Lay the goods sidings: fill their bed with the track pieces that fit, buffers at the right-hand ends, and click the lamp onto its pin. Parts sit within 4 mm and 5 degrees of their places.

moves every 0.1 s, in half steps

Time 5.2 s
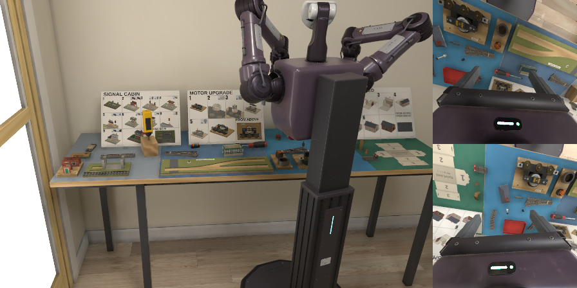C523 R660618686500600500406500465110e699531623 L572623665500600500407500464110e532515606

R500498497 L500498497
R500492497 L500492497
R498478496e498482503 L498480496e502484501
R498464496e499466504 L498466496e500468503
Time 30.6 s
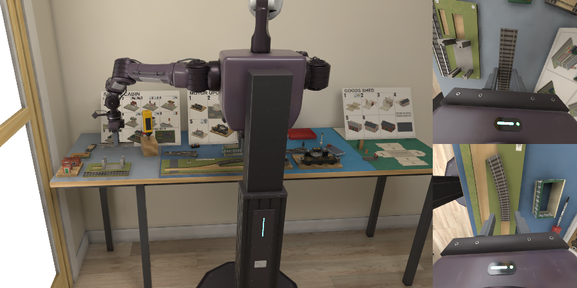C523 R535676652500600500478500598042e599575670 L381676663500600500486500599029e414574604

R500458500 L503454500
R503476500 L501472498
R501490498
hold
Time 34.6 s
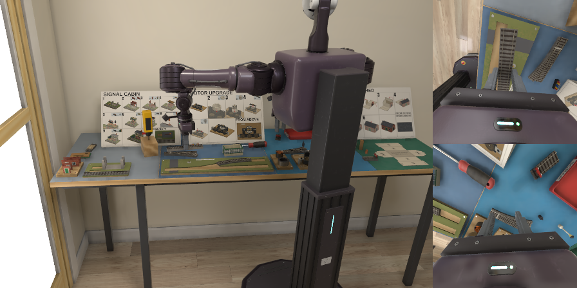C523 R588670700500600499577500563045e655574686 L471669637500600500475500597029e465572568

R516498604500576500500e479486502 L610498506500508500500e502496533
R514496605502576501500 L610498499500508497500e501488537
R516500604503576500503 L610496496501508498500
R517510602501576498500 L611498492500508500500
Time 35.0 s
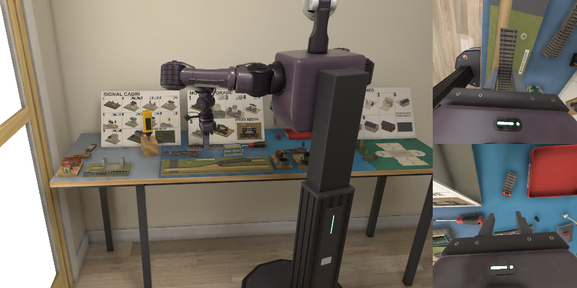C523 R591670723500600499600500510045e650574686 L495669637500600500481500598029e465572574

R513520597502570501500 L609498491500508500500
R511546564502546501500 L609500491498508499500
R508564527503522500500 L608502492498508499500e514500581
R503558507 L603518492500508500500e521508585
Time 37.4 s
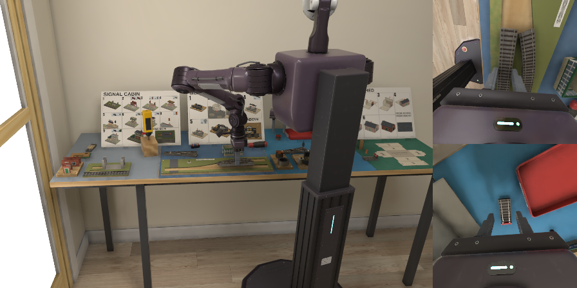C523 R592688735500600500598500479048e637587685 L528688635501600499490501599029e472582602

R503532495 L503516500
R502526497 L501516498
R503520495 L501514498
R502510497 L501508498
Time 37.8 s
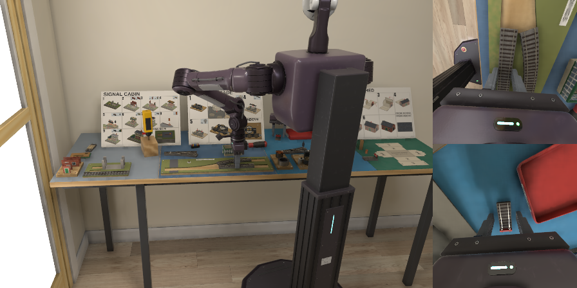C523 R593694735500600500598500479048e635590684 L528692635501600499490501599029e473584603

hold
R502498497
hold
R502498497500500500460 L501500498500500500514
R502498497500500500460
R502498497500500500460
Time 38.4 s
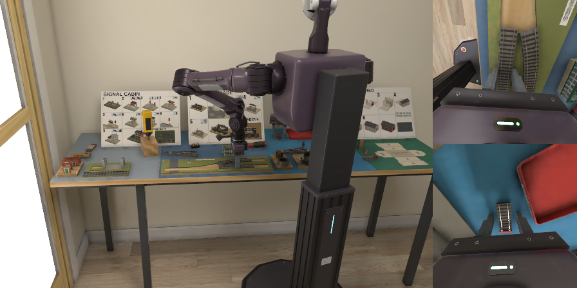C523 R593695735500600500598500479048e635591684 L528692635501600499490501599029e473584603

hold
R502498497500500500464
hold
R501494496 L501496498
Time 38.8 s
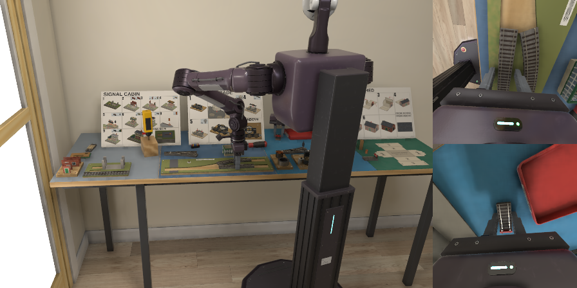C523 R593695735500600500598500479029e635591684 L528692635501600499490501599043e473584603

R501476496 L501476498
R502452497 L500452497
R502424494500498500500 L494426498500498500500
R499408484500492500500 L481412499499494502505e486454475
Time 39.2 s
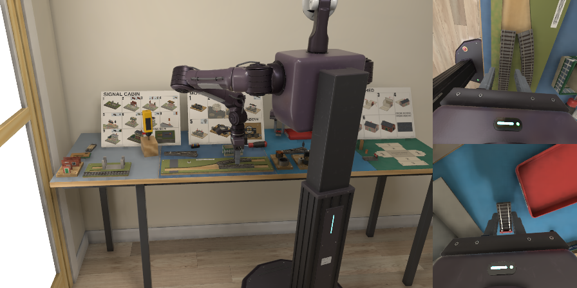C523 R592685735500600500598500480029e639585685 L527683635501600499489501599043e471580600

R486412461500476500500 L451422500499488502500
R474430436500460500500e524448504 L424442501500484500509
R462458418498446499500e507462500 L404470501500480500500
R458482407498438499500e496476499 L396490503500478500504
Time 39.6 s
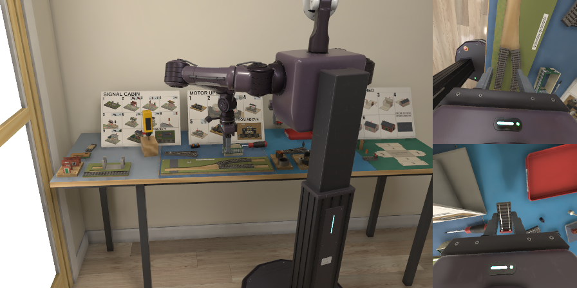C523 R587670723500600501600500508029e646574687 L513670636501600500478500597052e466573585

R457496401498436499500 L400500501500478500500
R460498404499436502500 L411500501499480502500
R461500402499436502500 L433498502499484502500
R460498404499436502500 L456498501499490502500
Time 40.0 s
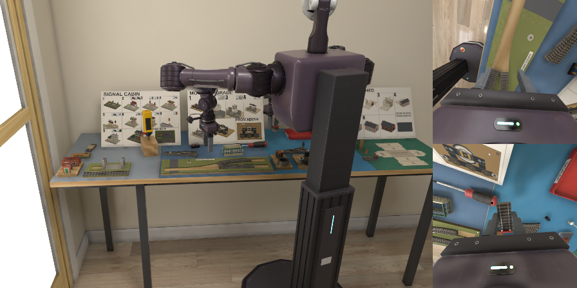C523 R577670702500600500584500554029e644572687 L493670636501600499463501593056e465573574

R458498403500436500500 L478498500
R458500403500436500500 L496498499502498501503
R458500403498436499500 L503498500
R460498404497436500500
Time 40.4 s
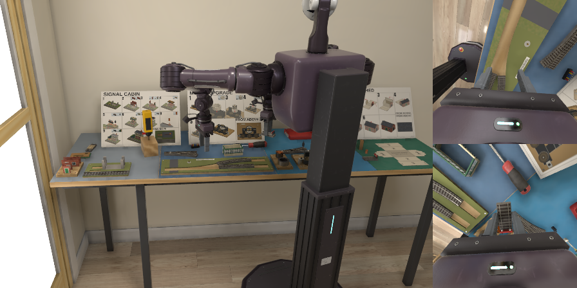C523 R568670680501600500548499588029e635570686 L490670636501600500461501592056e465573573

R460500404499436502500
R460504404500438500500e429494482
R462522410500442500500e427504479
R468544424499450502500
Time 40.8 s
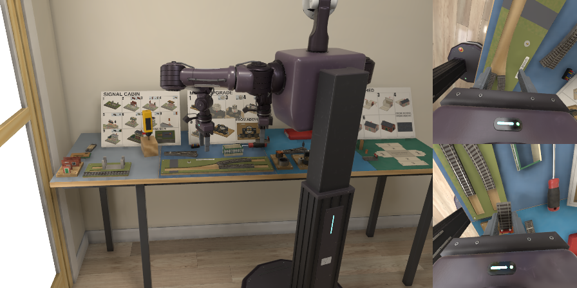C523 R558672660501600500502500600029e620570682 L490670636501600500461501592059e465572573

R483562454499470502500
R496566485
R503554500
R504534501
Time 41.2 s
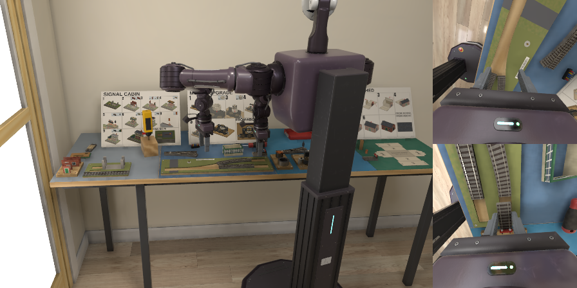C523 R556685654500600500489500599029e614578680 L490670636501600500461501592059e465573573

R503516500
hold
hold
R503498500
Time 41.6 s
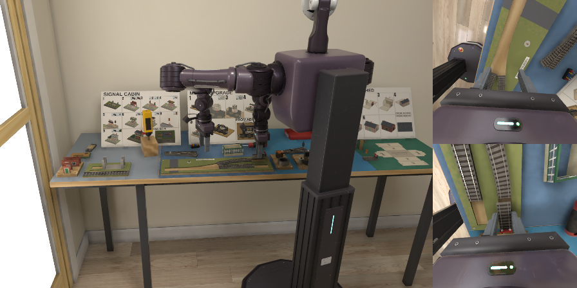C523 R556687654500600500489500599029e614579679 L490670636501600500461501592059e465573573

hold
hold
R504498501
R503498502 L503498500
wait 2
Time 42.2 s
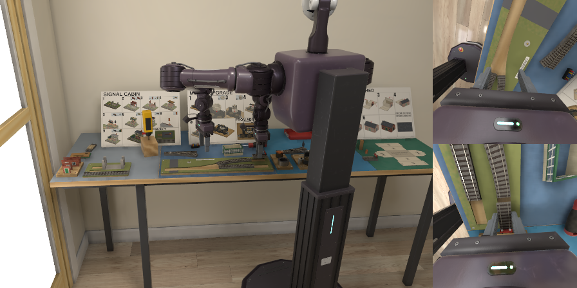C523 R556687655500600500489500599029e614579679 L490670636501600500461501592059e465573573

L504498498
hold
R501502498
R498508499
R498514499
R500514500
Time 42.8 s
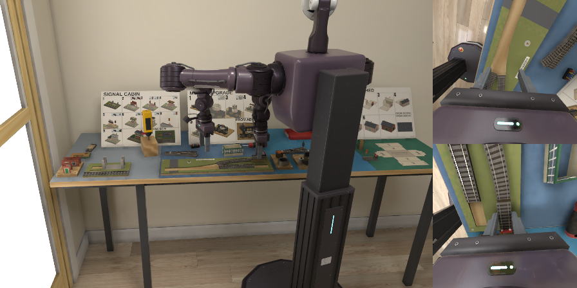C523 R555689655500600500489500599029e613580679 L490670636501600500461501592059e465573573

R501512498
R497508498 L503498500
R496508499
R498510499
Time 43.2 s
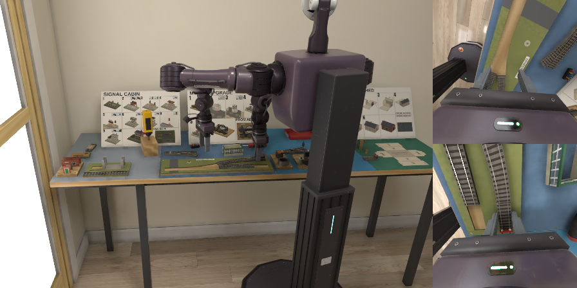C523 R554692655500600500489500599029e612582678 L490670636501600500461501592059e465573573

R501508498
hold
hold
R503504500500500500514
hold
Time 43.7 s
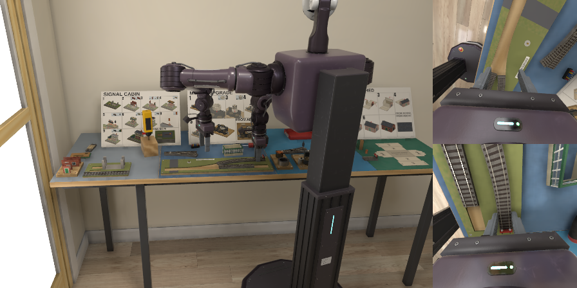C523 R554692655500600500489500599029e612582678 L490670636501600500461501592059e465573573

hold
hold
hold
hold
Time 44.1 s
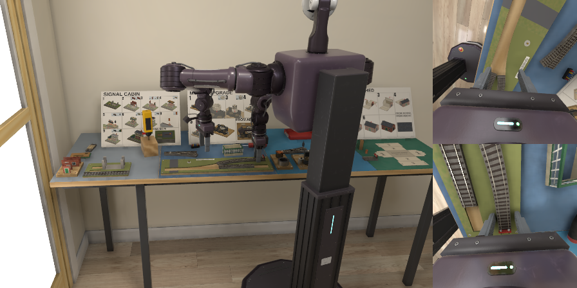C523 R554693655500600500489500599042e612582678 L490670636501600500461501592059e465573573

R503492495
R503478495
R501454498
R503432500
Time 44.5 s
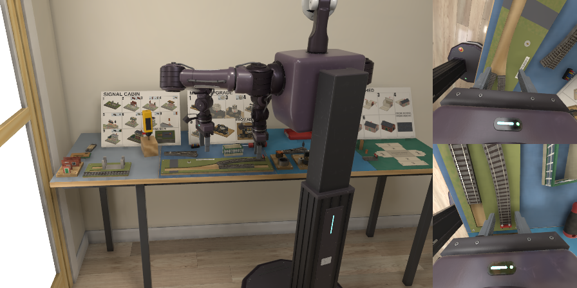C523 R554686655500600500489500599043e613579679 L490670636501600500461501592059e465573573

R504426498
R503430500
R503442500
R501458498
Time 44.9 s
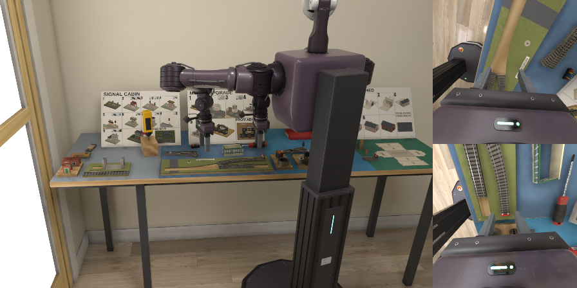C523 R554672655500600500489500599043e615571680 L490670636501600500461501592059e465573573

R501474498
hold
hold
hold
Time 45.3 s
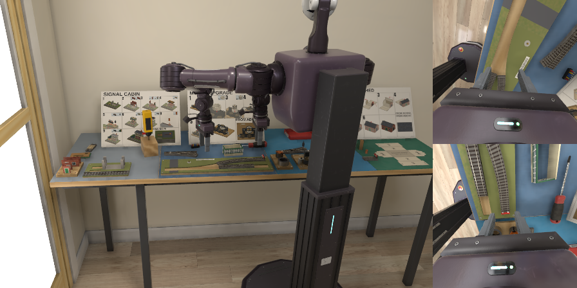C523 R554670655500600500489500599043e616569680 L490670636501600500461501592059e465573573

B500496497
B499486489
B497472477
B495458466
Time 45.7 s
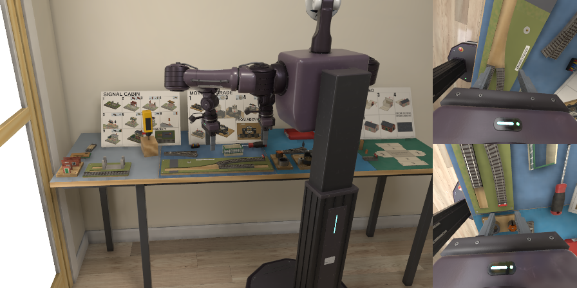C523 R561670657501600500492500600043e626569681 L497671641501600500464501593059e471573580

B494448458
B493443454
B493443454
B493446457
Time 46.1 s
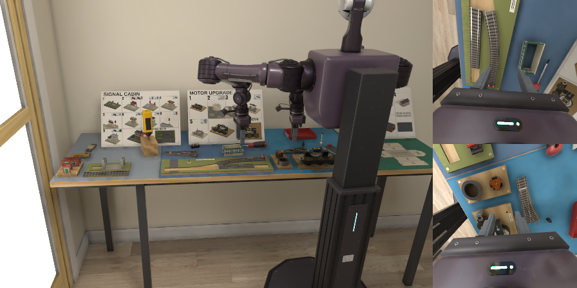C523 R604670668500600500508500600043e663569682 L537670662500600499479501598059e496573602

B494455463
B496467472
B498480484
hold
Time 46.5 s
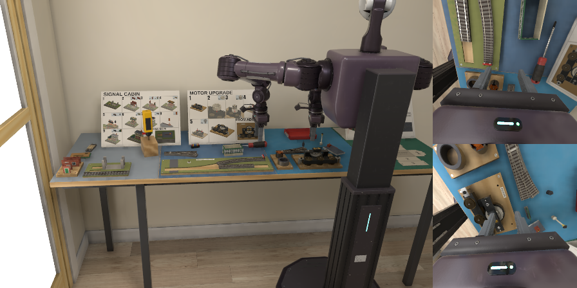C523 R623670670500600500515500599043e687569679 L556670669500600499486501599059e514573614

hold
hold
hold
hold
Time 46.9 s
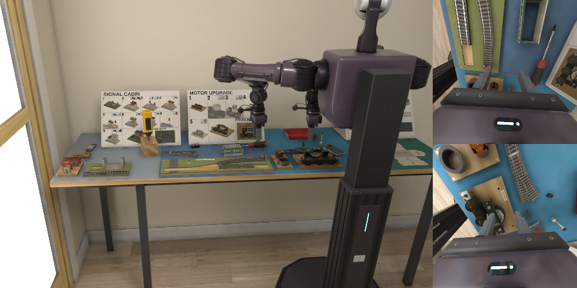C523 R620670670501600500515500599043e687569679 L553670669501600499486501599059e514573614

hold
hold
hold
hold
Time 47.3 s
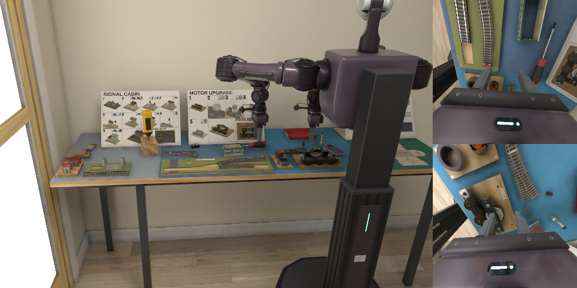C523 R621670670500600500515500599043e687569680 L555670669501600499486501599059e514573614

hold
R526498498500498500500 L523498509
R553498498500496500500 L547496520
R582498498500494500500 L572496533
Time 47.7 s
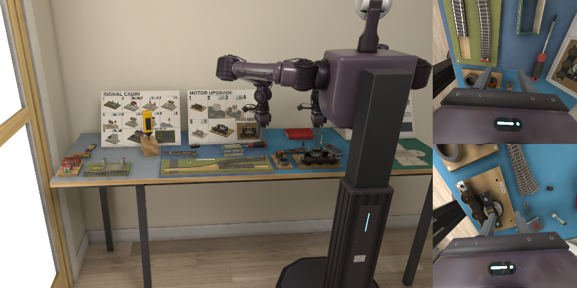C523 R628670670501600500512500599043e692568680 L560670672501600499486501599059e516573619

R600500497500492500500 L589498540
R607500494500490500500 L596500540
R608498495500490500503 L599498537e554500587
R606498496500492500500 L598498531e559498583
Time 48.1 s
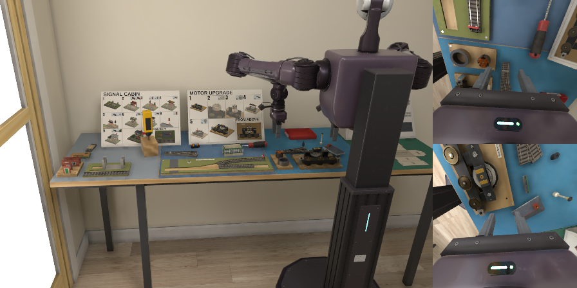C523 R652669670500600500506500600043e713566679 L582670681500600499486501599059e526573638

R608498492500492500500 L600500528
R608498495500490500500 L600510524
R608500495500490500503e599486449 L592524518
R608500495500490500500e603502436 L558546511
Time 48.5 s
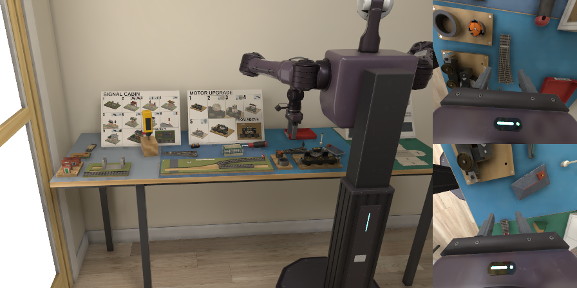C523 R675669669500600500498500600047e736563669 L602674687500600499486501599059e541576653

R606500496500492500500e605520422 L522560503
R602510493500492497500e598534415 L502554497
R594524495500492497500e580540417 L498536496
R561546496e544542448 L497518498e503508502
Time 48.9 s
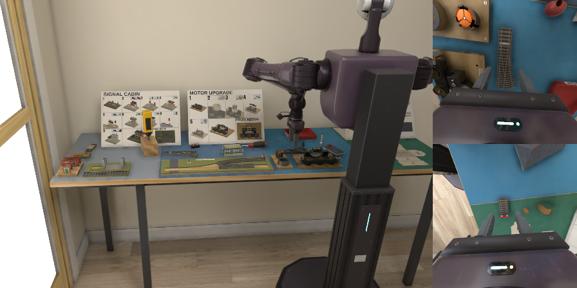C523 R697673668500600500493500600047e758570651 L603684686500600499486501599059e545582656

R528562498501498498500e511538488
R507554500
R498536499
R497518498500500500500
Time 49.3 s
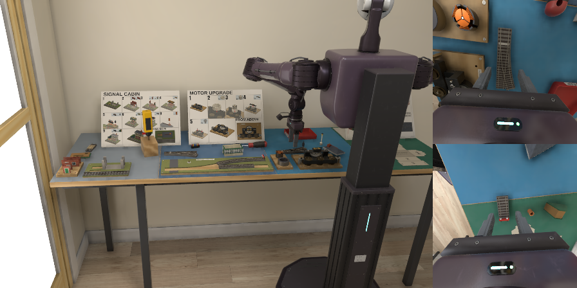C523 R698684669501600500492500600047e759576650 L603685687500600499486501599059e545581656

hold
hold
hold
hold
hold
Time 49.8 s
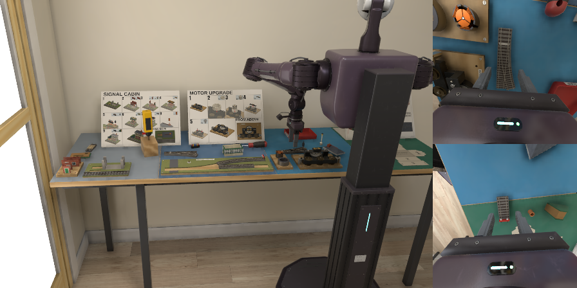C523 R698684668500600500492500600047e759576650 L603685687500600499486501599059e545581656

R497498498 L497500498
R495498497
L497500498
hold
hold
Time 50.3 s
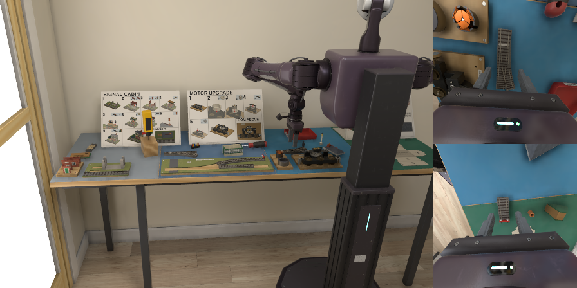C523 R698684668500600500492500600047e759576650 L603685687500600499486501599059e545581656

hold
R500514497 L498514496
R499530494 L496528495
R499534494 L496532495
